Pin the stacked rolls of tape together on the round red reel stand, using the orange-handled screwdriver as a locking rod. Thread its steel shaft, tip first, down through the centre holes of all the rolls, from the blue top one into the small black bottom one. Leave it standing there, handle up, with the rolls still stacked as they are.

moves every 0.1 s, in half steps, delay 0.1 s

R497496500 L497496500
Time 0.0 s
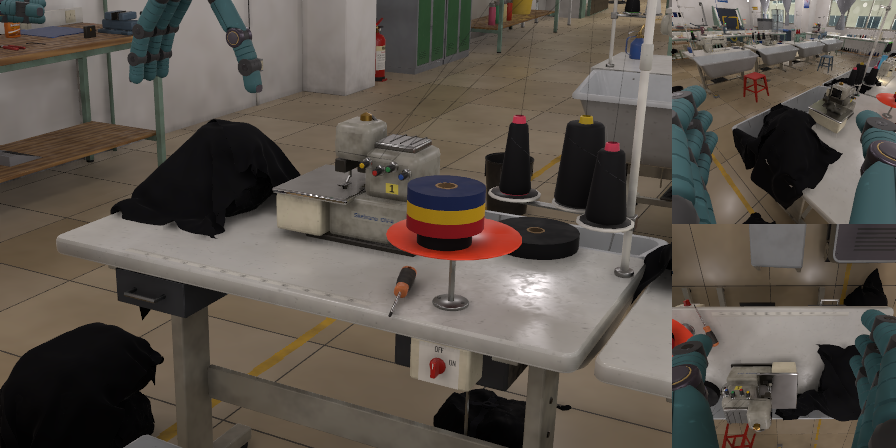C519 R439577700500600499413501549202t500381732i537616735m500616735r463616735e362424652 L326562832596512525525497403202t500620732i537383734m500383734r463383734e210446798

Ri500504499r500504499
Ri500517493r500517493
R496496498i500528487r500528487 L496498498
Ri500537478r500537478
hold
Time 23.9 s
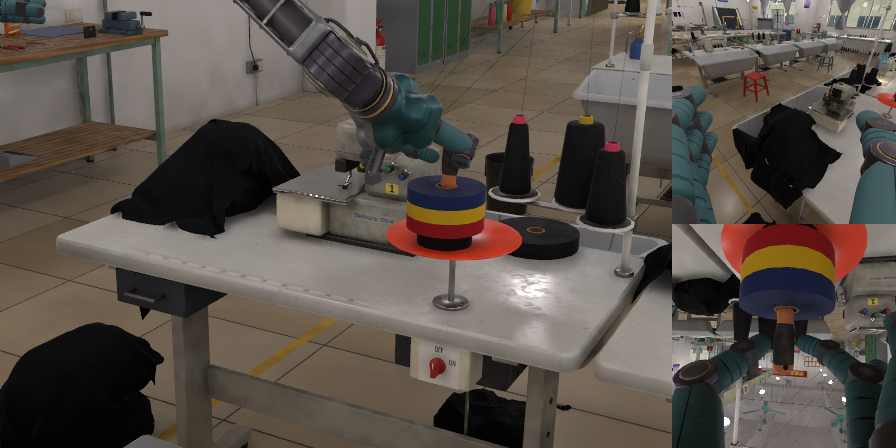C519 R548609668553556564421505562038t500466732i537647719m500532734r463645721e421507670 L326562832596512525526497403202t500620732i537383734m500383734r463383734e209446798

R491486492t500487500i500512491m500514500r500514490
R486480489t500488500i500507494r500509493
R482476484i500503497m500507500r500505496
R479470481
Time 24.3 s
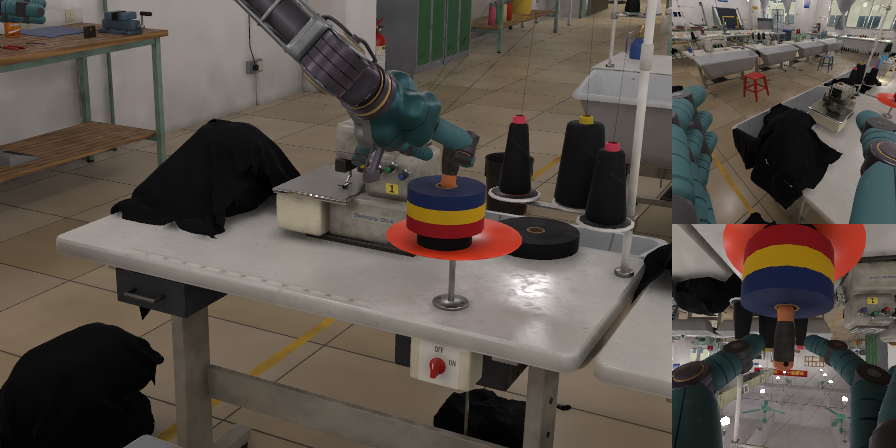C519 R547607667553556563422505562060t500455732i537662709m500543734r463662709e420505670 L326562832596512525526497403202t500620732i537383734m500383734r463383734e209446798

R476458473
R469442466
R460430458
R457422453
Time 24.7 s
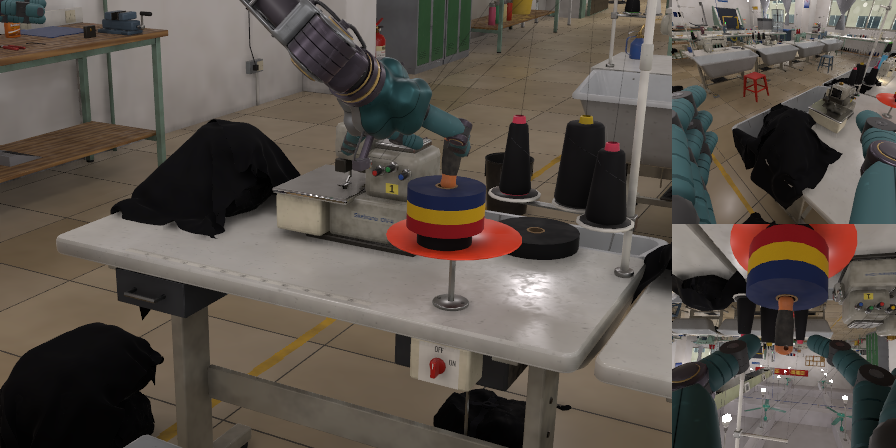C519 R541598661554556563422505562066t500452732i537664707m500546735r463664707e418495669 L326562832596512525526497403202t500620732i537383734m500383734r463383734e209446798

R457422453
R466436461
R476454473
R487476487
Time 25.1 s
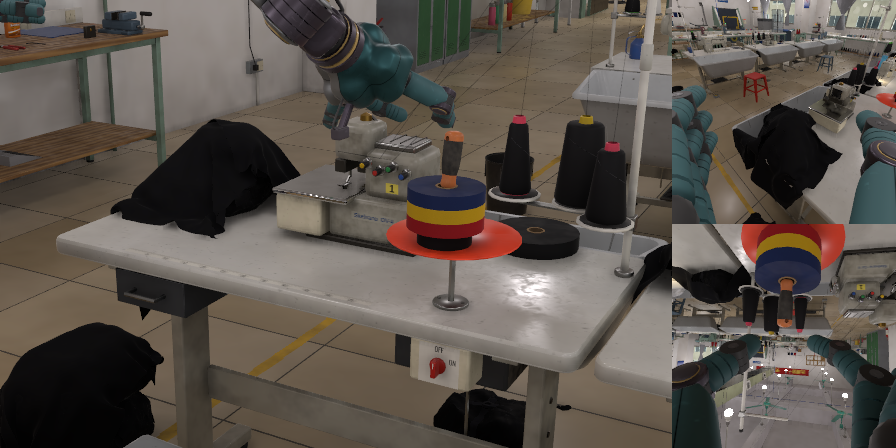C519 R534585653555556563422505563066t500451732i537664707m500546735r463664707e415486667 L326562832596512525526497403202t500620732i537383734m500383734r463383734e209446798

hold
hold
R496496498
hold
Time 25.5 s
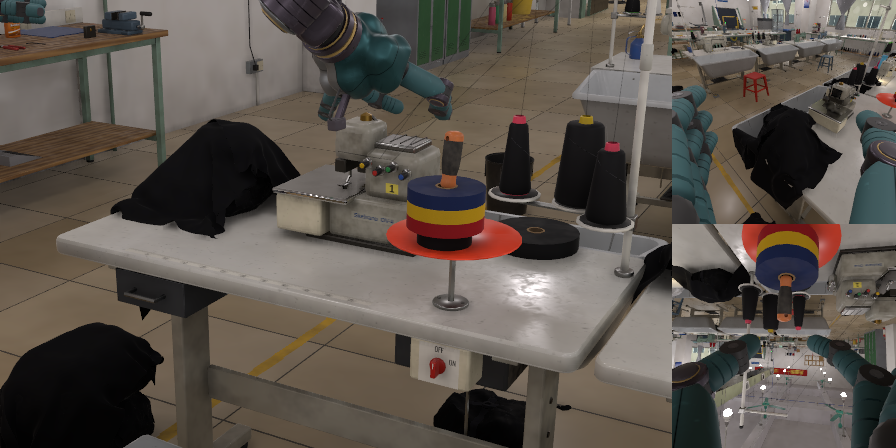C519 R533583651553556563422505562066t500451732i537664707m500546735r463664707e415485666 L326562832596512525525497403202t500620732i537383734m500383734r463383734e209446798

hold
hold
R497496500
hold
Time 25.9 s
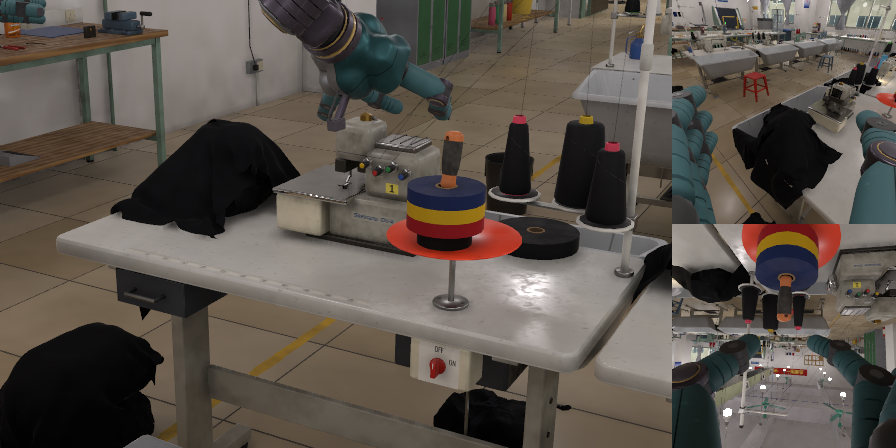C519 R533583651553556563421505562066t500451732i537664707m500546735r463664707e415485666 L326562832596512525526497403202t500620732i537383734m500383734r463383734e209446798

hold
hold
hold
hold
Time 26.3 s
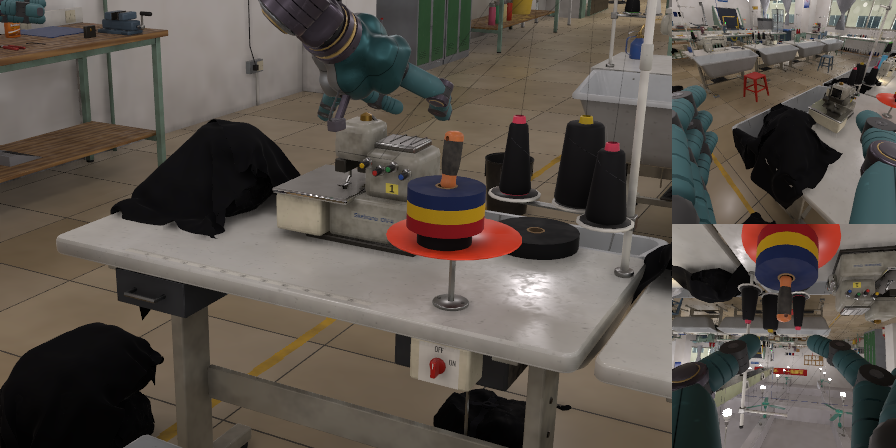C519 R533583651553556564421505562066t500451732i537664707m500546735r463664707e415485666 L326562832596512525526497403202t500620732i537383734m500383734r463383734e209446798

hold
hold
hold
hold
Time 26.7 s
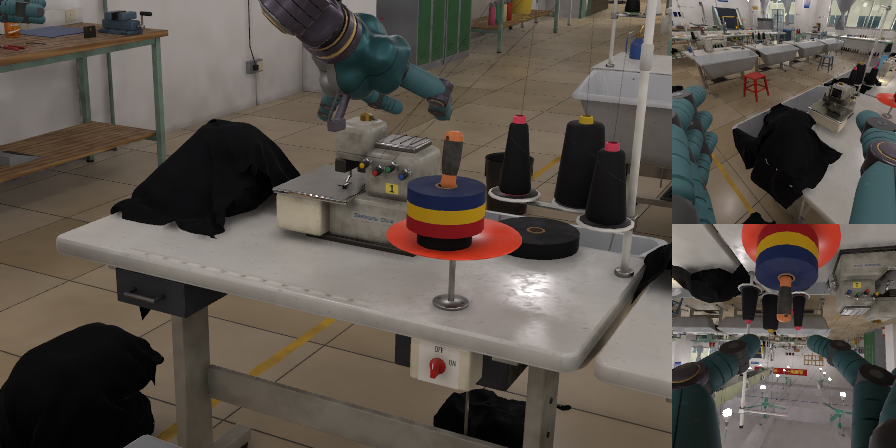C519 R533583651553556564421505562066t500451732i537664707m500546735r463664707e415485666 L326562832596512525526497403202t500620732i537383734m500383734r463383734e209446798

done
